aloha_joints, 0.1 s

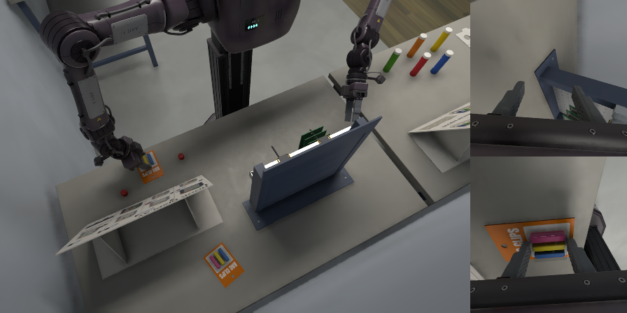R joints -43 117 -45 100 8 28 19, 192 -500 818, -1 34 -94, -100 -3 0, 53. L joints 38 88 -94 127 16 -11 -29, 419 227 915, 71 -44 -55, 48 -28 83, 70. Torso joints 785. Base. Camera 770 -410 1828, -39 19 -90, 44 90 0
[0.667, 1.540, -1.639, 2.208, 0.285, -0.187, -0.505, 0.63, -0.745, 2.044, -0.789, 1.753, 0.138, 0.489, 0.339, 0.48, 0.785, 0.000, 0.000, 0.000]

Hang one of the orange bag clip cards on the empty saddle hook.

[0.666, 1.540, -1.639, 2.208, 0.286, -0.187, -0.505, 0.63, -0.717, 2.068, -0.822, 1.775, 0.153, 0.490, 0.346, 0.47, 0.785, 0.000, 0.000, 0.000]
